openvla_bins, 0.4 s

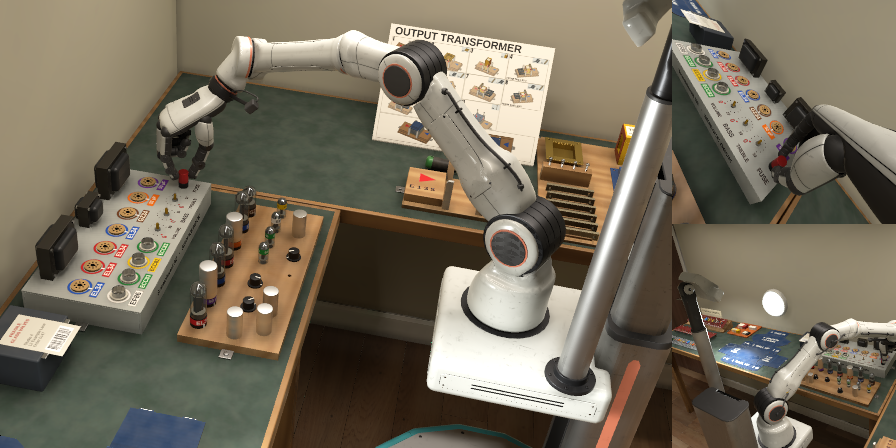R -335 -116 1931, -12 82 56, -95 7 -31, 5, tips 21 47 176, 22 85 178, 9 62 104, -14 57 92, -30 56 83. Base. Camera 1152, 9 -81 -58

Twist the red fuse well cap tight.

128 128 128 120 200 180 0 128 132 127 129 124 127 128 128 124 128 128 124 128 129 125 128 128 128
